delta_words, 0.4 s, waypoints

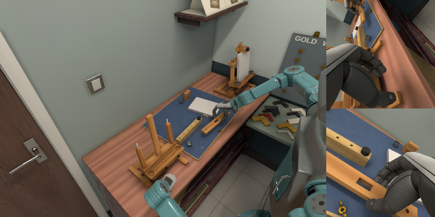R 299 826 879, -16 98 -10, -67 -3 74, 32, tips 15 21 124, 24 68 125, 6 68 125. L -37 815 425, -25 95 19, -53 3 -84, 43, tips 15 -18 124, 24 -76 126, 6 -76 126. Base. Camera 1696, -4 64 77, 100 6 0

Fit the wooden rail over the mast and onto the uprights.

R left 28 up 84 near 8 tipnear 2 cw 3 tipright 1 close 15t502520495i499491498m500492498 L right 0 open 1t500501500i500500500m500499500 B500500500
